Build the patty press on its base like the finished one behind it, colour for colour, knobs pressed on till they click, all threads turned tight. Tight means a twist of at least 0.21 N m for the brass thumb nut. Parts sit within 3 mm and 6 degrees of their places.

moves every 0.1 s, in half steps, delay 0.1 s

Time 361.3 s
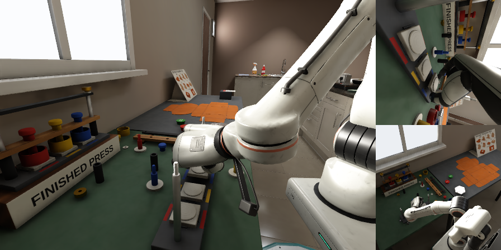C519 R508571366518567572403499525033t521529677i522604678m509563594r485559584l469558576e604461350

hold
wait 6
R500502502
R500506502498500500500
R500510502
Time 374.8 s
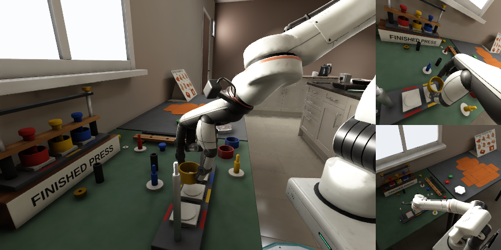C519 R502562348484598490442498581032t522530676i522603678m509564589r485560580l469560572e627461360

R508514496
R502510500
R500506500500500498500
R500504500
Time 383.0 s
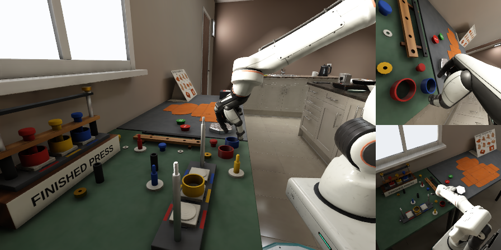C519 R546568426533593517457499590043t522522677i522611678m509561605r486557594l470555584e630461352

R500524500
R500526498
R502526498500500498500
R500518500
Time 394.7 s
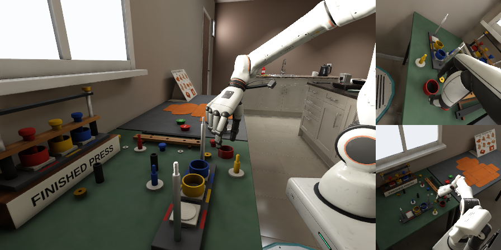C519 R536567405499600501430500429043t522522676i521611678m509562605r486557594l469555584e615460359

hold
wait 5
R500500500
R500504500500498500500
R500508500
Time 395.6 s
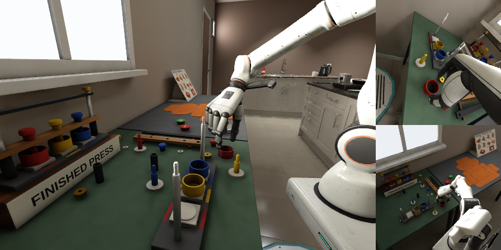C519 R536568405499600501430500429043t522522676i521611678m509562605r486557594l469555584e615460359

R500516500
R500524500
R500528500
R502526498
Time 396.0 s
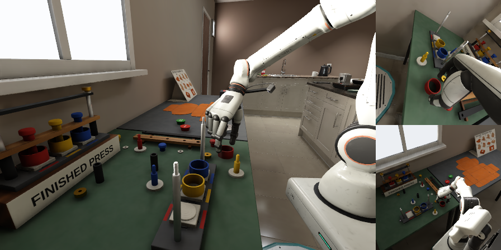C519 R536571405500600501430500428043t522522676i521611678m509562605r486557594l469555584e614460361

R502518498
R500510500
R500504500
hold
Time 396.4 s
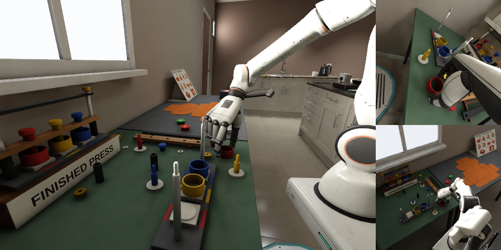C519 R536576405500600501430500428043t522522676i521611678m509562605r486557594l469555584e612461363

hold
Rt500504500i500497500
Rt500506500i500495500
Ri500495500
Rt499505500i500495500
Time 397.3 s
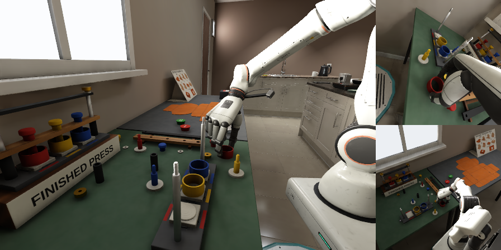C519 R536576405499600501430500428033t521529677i521604678m509562605r486557594l469555584e613461363

Rt501508499i501492499m500499495r500500496l501501496
Rt501510498i501490498r500500496
Rt501511498m500500495r500500496l501501496
Ri501490498m500500495r500500496l501501497
Rr500500496l501501497
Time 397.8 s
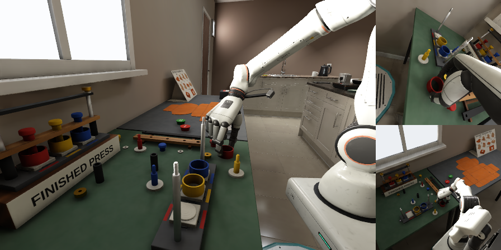C519 R536576405499600501430500428031t522530676i522603678m509561601r486557590l470556581e613461363

Rm500500496r500501496l500501497
Rm500500496r500501496l500501497
hold
R500494500t500510499m500501496r499501496l500501497
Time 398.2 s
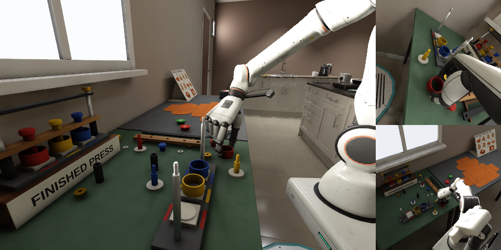C519 R536576405499600501430500428031t522530676i522603678m509561595r486557585l470558576e613461363

R498488500
R490476499
R478466493500502500500m500502498r500502498l500501499
R455458489500506500500
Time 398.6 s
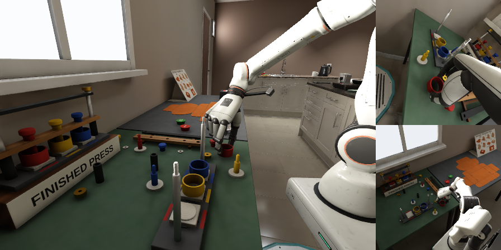C519 R535574405499600501430500428031t521530677i522603678m509562591r486558581l469559573e613460362

R431452484500508500500
R413450479498510500500r499502499
R400450476498512500500
R398452474500512502500
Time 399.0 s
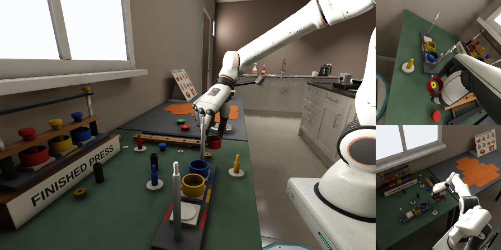C519 R521563402500600500426501433032t521530677i522603678m509564589r486560580l469560573e612461362

R400452470500512504500
R409458456500514504500
R420466439500516504500
R445478417500518504500
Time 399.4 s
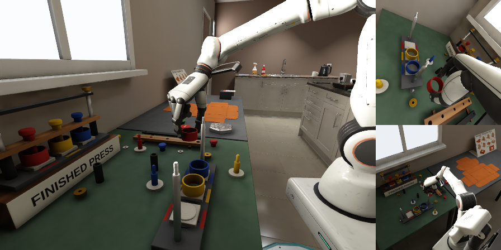C519 R499553395501600500420501440032t521530677i522603678m509564589r485561579l469560573e605461365

R468488404500520504500
R491494390500520504500
R509498383500518504500
R521502383500518504500
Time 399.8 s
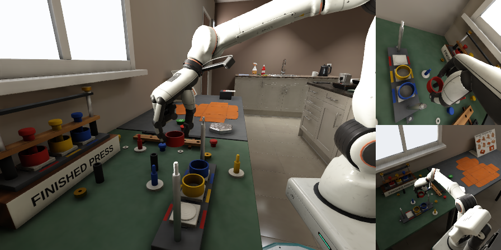C519 R490550374501600501412501452032t521530677i522603678m509564589r485561579l469560573e610461360

R527504384498518504500
R527502386498516502500
R527504388498516502500
R522518400500514502500
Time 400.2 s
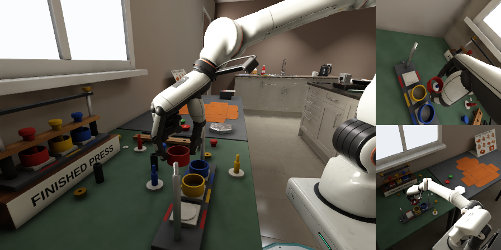C519 R494551352500600501407500463032t521530677i522603678m509564589r485561579l469560573e623460356

R519534421498510500500t502510499
R513548449498506500500
R508552471498504500500
R503542490
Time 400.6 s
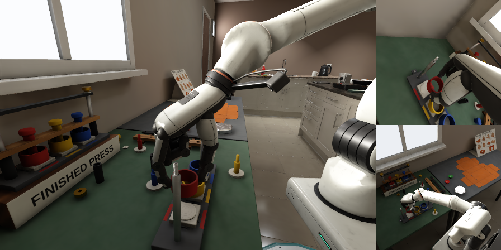C519 R498557331499600501404500472032t522530677i522603678m509564589r485561579l469560573e626461358

R502530500
R502518502
R502512502
R500506502
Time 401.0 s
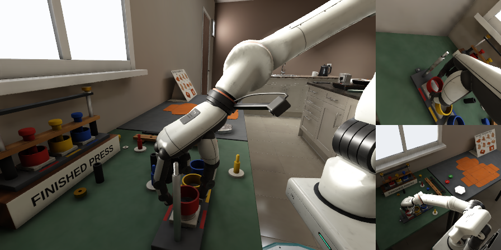C519 R498564329499600501404500473032t522530677i522603678m509564589r485561579l469560573e623460358

R500504502
hold
hold
hold
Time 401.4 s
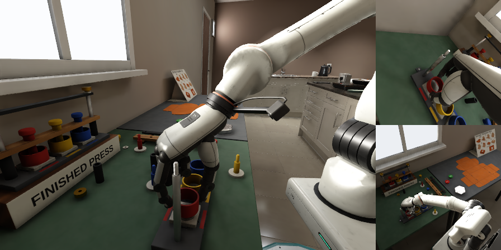C519 R498566329499600500404499473032t522530677i522603678m509564589r485561579l469560573e623460358

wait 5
R500502502
R500506502500500498500
R500512502
R500514502
R500510502
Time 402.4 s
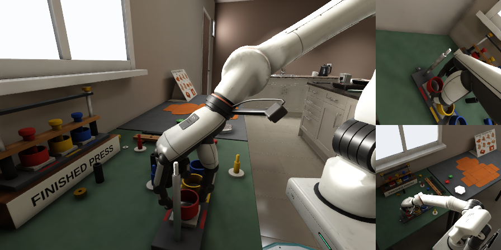C519 R498568329500600500404500473032t522530677i522603678m509564589r485561579l469560573e621460358

R502506502
Rt500510498
hold
hold
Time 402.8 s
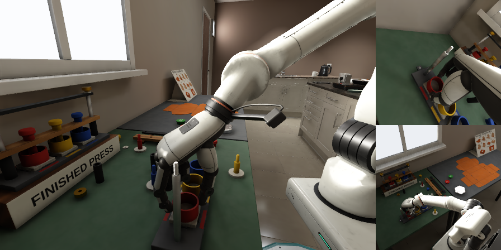C519 R498569329500600500404500473032t522530677i522603678m509564589r485561579l469560573e621460357

R500500502t500505499i500495499
Rt501500500i500499500
Rt500499500i500501500
Rt500498500i500502500
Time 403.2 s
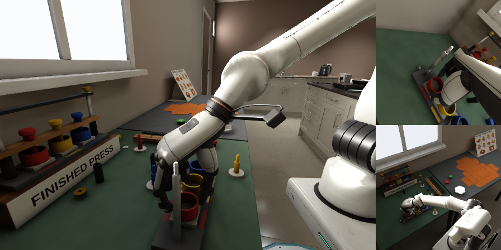C519 R498569330500600500404500473034t522529677i521603678m509564589r485561579l469560573e620460357

Rt500498500i500502500
Rt500497500i500503500
Rt500494500i500506500m500498506r500498505l501497503
Ri500505500m500499508l500498504
Rm500499508r500497510l501497508
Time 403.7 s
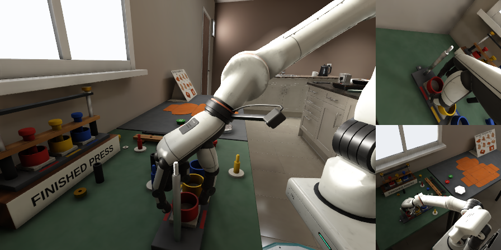C519 R498570330500600500404500473041t522524677i521609678m509563592r485560582l469558574e620460357

Rm500500509l501499504
R502494500m500499508r500500505l501500502
R502488500r500500503l501500502
R500476502r500500503
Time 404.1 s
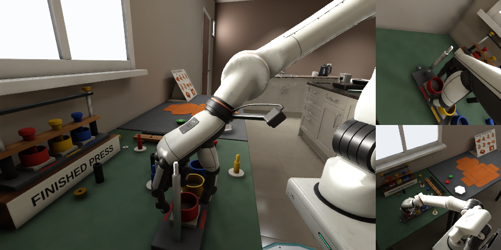C519 R498569329500600500404500473043t522521677i521611678m509562603r486558590l469557580e621460357

R498458504500496500500m500500501r500500503l500500502
R491444513500490500500t499507500i500495500r500499502l501499503
R482444527500488500500t499513500i500489500l501499503
R465456548500486500500t500513500i500489500
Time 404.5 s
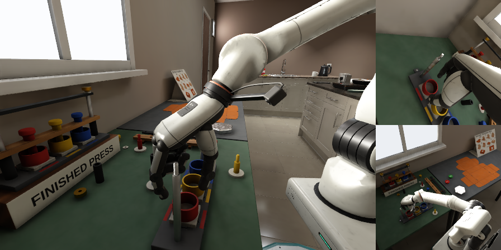C519 R497559331500600501405500468039t521525677i521608678m509562605r486557593l470556583e623460358

R450474567500488500500t500512500i500489500
R439488582498490500500t500511500i500489500
R437496586498492500500t500510500i500489500
R441500582500494500500t500502499i500497499
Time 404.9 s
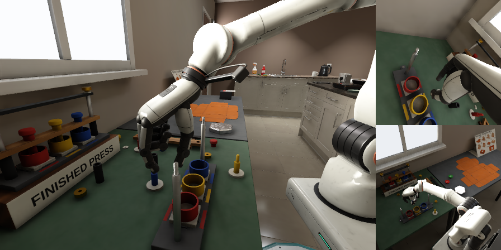C519 R485554347500600500408500460016t521540677i522594678m509562605r486557594l470555584e615460357

R452504567502496502500t501513496i502487496m500500498r500501497l500500498
R469506546502498502500t500503500i500496500m499500501r500501500l500500501
R485508523t500501501i500500502r500500501l500500501
R496508506t499497502i499503502
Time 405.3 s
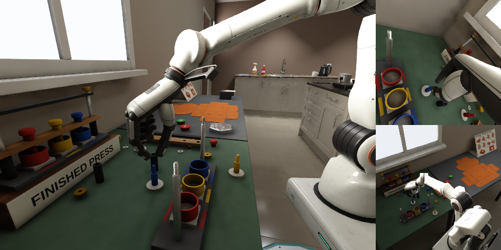C519 R476556360500600500410500457003t522549675i523585677m509562605r486557593l469555584e602462360

R502508502t501507498i501493498m500500499r500500499l501500499
R502506500t502520494i503480493m500499495r500500496l501501496
Rt500499500i500501500m500501500r500501500l501500500
R502500500m500500502r500500501l500500501
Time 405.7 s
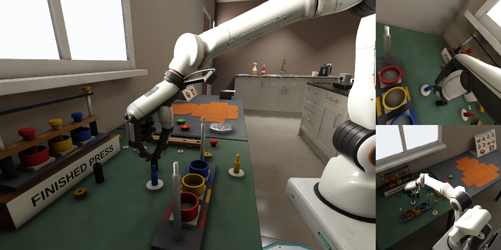C519 R476557360500600501410500457000t523557673i524575674m509561603r486557591l470556582e601462360

Rm500501503
Rr500500501
Ri499501501
hold
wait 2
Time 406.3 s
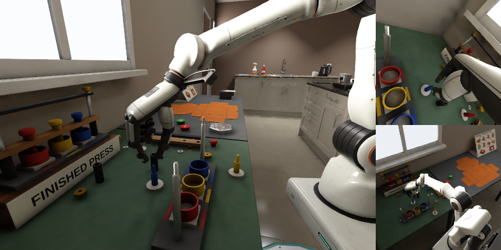C519 R476557360500600501410500457006t521547676i522586678m509562606r486557594l469556584e601462360

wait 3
R502504500
R502510500
R502516500
R502522502
R502526502
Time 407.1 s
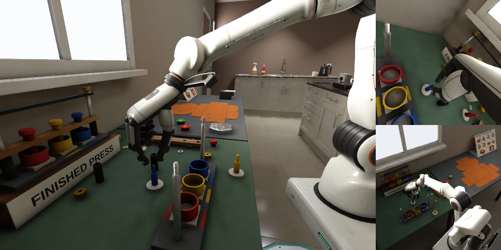C519 R476560360500600501410500457006t521547676i522586678m509562606r486557594l469556584e600462360

R502524500498498502500
R502518500
R502512502
hold
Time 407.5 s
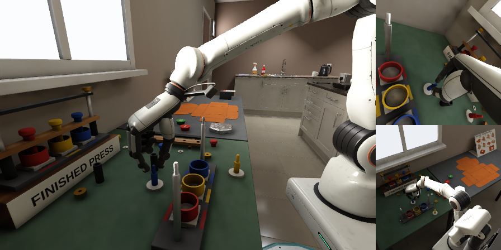C519 R476565360499600500410499457006t521547676i522586678m509562606r486557594l469556584e598462361

hold
hold
Rt500504500i501494500
hold
Ri501494500
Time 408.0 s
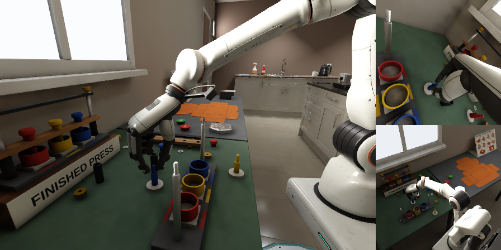C519 R476566360499600500410499457005t521547676i522585678m509562606r486557594l469556584e598462361

Rt500503501i501494500
Rt500503500i501494500
Rt500501500i500499499
Rt500503498i500496498m500500499r500500499
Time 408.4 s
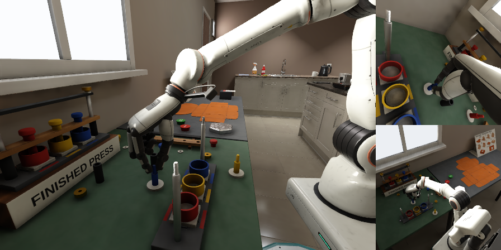C519 R476566360499600500410499457000t522551677i523579679m509562606r486557594l469556584e598462361

Rt501507497i501492497m500500496r500500496l501501497
Rt501510497i502489497m500499495l501501496
Rm500500495r500500496
Rm500500495r500500496l501501496
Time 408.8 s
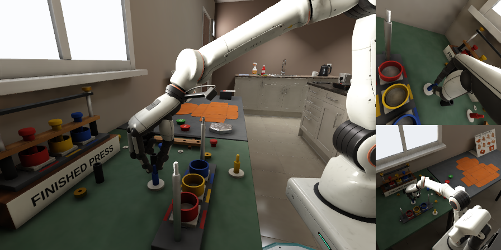C519 R476566360499600500410499457000t522551676i523577678m509562602r486557591l470556582e598462361

Rm500500496r500500496
Rm500500496r500501496l501501497
Rm500500496r500501496l500501497
hold
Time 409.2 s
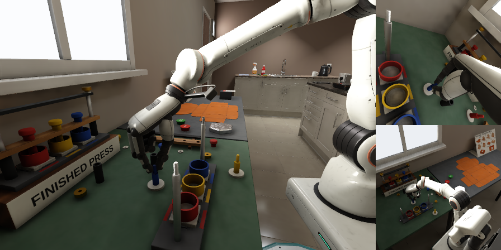C519 R476566360499600500410499457000t522551676i524577678m509562597r486558586l470557578e598462361

R502496500m500500496r499501496l500501497
R502492500m500500496r499501496l500501497
R504480500
R508468502m500501497r500502498l500501498
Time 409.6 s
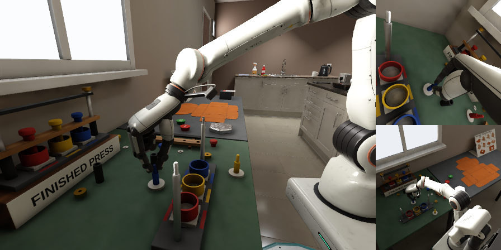C519 R476565360499600500410499457000t522551676i524577678m509562592r486559582l469559574e598462361

R518452505
R533436510
R551432513
R569440516
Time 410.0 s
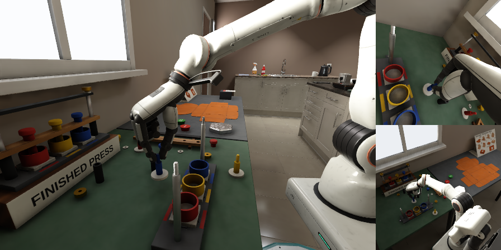C519 R480556361498600500410499457000t522551676i524577678m509563589r486560580l469560572e605461359

R583458519
R594478522
R585494521
R569504516
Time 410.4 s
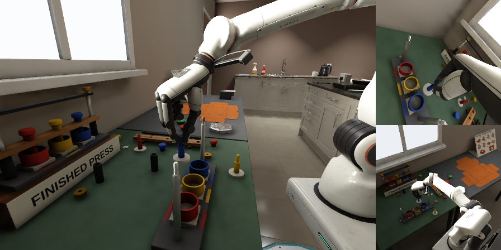C519 R497546365497600500410498457000t522551676i524577678m509563589r486560580l469560572e623460355

R545510509
R522512505502500496500
R508512502
R502510502
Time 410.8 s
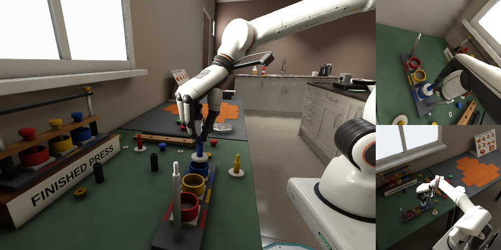C519 R507548367498600500410498457000t522551676i524577678m509563589r486560580l469560572e631461352

R500508502
R500504500500500498500
R502502500
hold
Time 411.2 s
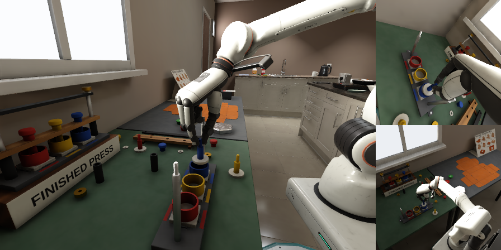C519 R507549367499600501410499457000t522551676i524577678m509563589r486560580l469560572e630461352

hold
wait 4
Rt502510497i501491497m500501500r499501499
hold
R500500500498500502500
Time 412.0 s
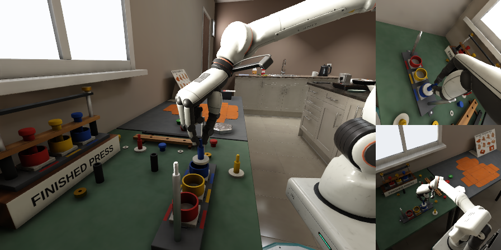C519 R508549367500600501410500457000t522551676i524577678m509564589r486560580l469560572e630461352

R500502502498500504500
R500504502496500504500
R500508502496500506500t502506499i501494498
R498512504496500506500t501504499i500497499m500499501r500500501l501499501
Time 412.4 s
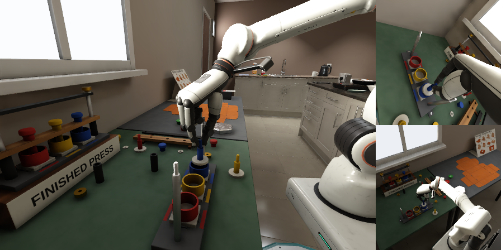C519 R507550367497600499410497457000t522552676i523577678m509564589r485561579l469560572e631461352

R500516502m500499503r500499503l501498502
R500518500m500499504r500499504l501498503
R502518500m500499504l501499503
R502520500
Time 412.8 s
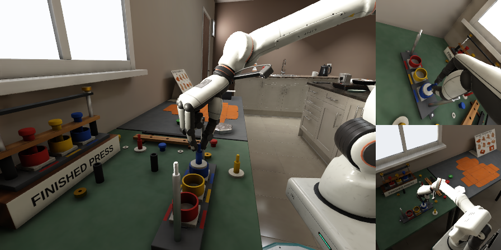C519 R507554367495600497410494457000t523551676i523578679m509563592r486560582l469558574e630461352

R500522500
R500518500
R502512500i501495498
R502508500
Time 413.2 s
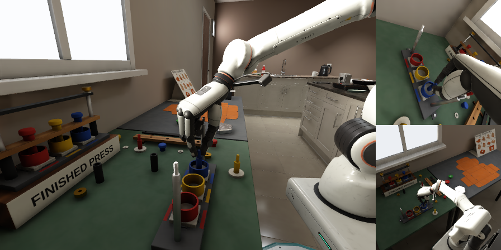C519 R507558367495600497410494457000t523551676i523578679m509562594r485560583l469558576e628461353

hold
Rt500505499m500500499l501500500
hold
Rr500500499l501500499
Rt500502499i500497499
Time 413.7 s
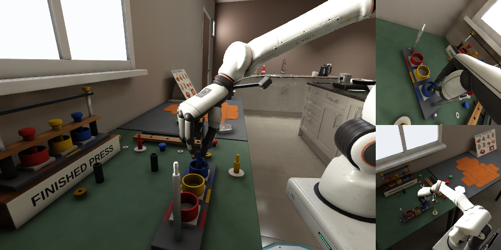C519 R507559367495600497410494457000t522552676i523578678m509563594r486560583l469558575e628461353

Rt500500499i500499500m500500501r499500500l500500501
Rt500499500i500501500r500500501l500500501
Rt500498500i500502500
Rt500498500i500502499
Rt500497500i499503500
Rt500497500i499504500
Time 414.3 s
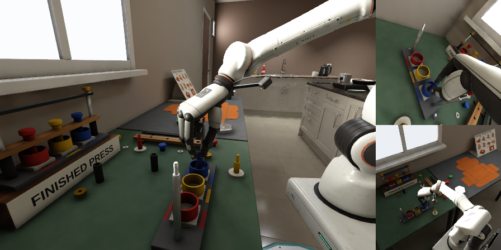C519 R507559367495600497410494457001t522549676i523579678m509563595r486560584l469558576e628461353

Rt500498500i499506500m500500503r500499503l500500502
hold
Rm500500503l500499502
R500496502m500500503r500500503l501497505
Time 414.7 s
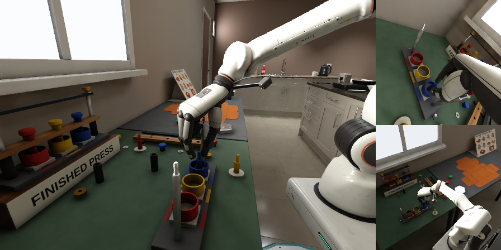C519 R507559367495600497410494457006t522547676i522585678m509563598r486559587l469558578e628461353

R500490502m500500503l501498506
R502478500t499500501m500500503r500500503l501498504
R504462500m500500503r500500503l501500503
R512448495500496500500m499500503r500500503
